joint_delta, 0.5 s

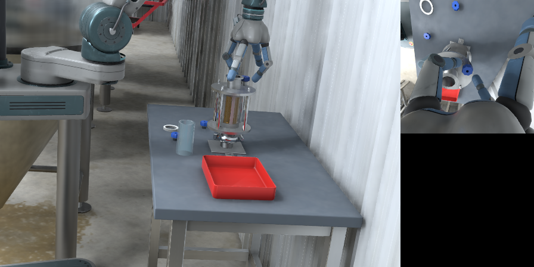R joints 41 -45 25 90 -1 65 48, 601 -84 213, 0 1 -100, 72 -69 0, 40, tips 0 -30 158, 124 0 138, 0 29 157, -124 0 138. Torso joints 586. Camera -151 -1603 577, 36 88 -31, 93 -35 10

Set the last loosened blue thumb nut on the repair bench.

R499500501499500501501488t500507500i500500500m500494500r500500500
